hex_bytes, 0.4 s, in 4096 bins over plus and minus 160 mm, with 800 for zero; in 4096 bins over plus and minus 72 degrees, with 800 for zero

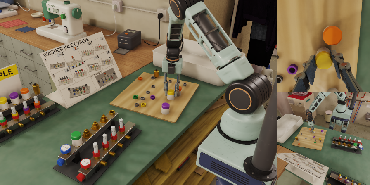R 161 714 1182, 1 100 -1, 97 -1 -25, 36. Base. Camera 765, -1 52 86, 100 1 0

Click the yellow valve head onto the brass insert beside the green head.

7767AB5B5800800800FFF800800800
